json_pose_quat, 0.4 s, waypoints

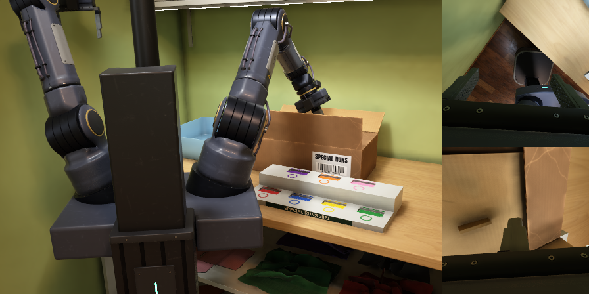R 472 -528 160, -28 -41 -87, -48 -72 50, 0. L 457 264 504, 0 0 -100, 0 -100 0, 110. Base. Camera -997 -123 565, 95 -3 -30, -4 -100 -4
{"right": {"position": [0.472, -0.528, 0.160], "rotation": [0.246, 0.925, -0.281, -0.075], "gripper": 0.000}, "left": {"position": [0.457, 0.264, 0.504], "rotation": [0.000, -1.000, 0.000, 0.001], "gripper": 0.110}, "base": [0.000, 0.000, 0.000]}

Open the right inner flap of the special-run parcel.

{"right": {"position": [0.470, -0.532, 0.149], "rotation": [0.243, 0.925, -0.282, -0.073]}, "left": {"position": [0.457, 0.265, 0.504], "rotation": [0.000, -1.000, 0.000, 0.000]}, "base": [0.000, 0.000, 0.001]}
